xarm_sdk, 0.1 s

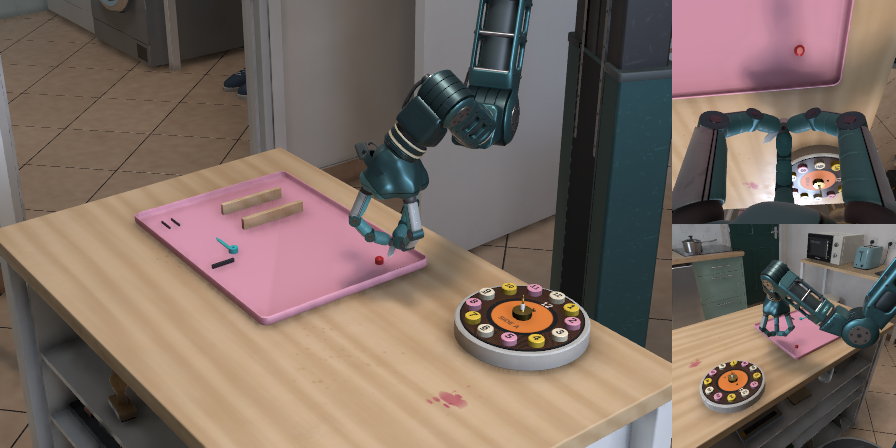R 349 294 77, 0 -1 -100, -98 18 0, 10, tips 0 -14 136, 12 7 136, -11 6 136. Base. Camera 684 1746 860, -15 -88 -45, -98 18 -2
arm.set_servo_cartesian([349.1, 293.7, 76.8, -179.9, -0.5, -100.1])
arm.set_gripper_position(60)
arm.move_thumb(0.0, -14.2, 135.7)
arm.move_index(11.8, 6.8, 136.3)
arm.move_middle(-11.1, 6.4, 136.2)
base.move(0.0, 0.0, 0.0)

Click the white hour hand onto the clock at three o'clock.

arm.set_servo_cartesian([303.7, 342.9, 77.7, -180.1, -0.1, -79.6])
arm.set_gripper_position(0)
arm.move_thumb(0.0, -11.6, 133.7)
arm.move_index(6.8, 2.8, 132.3)
arm.move_middle(-6.4, 3.6, 133.2)
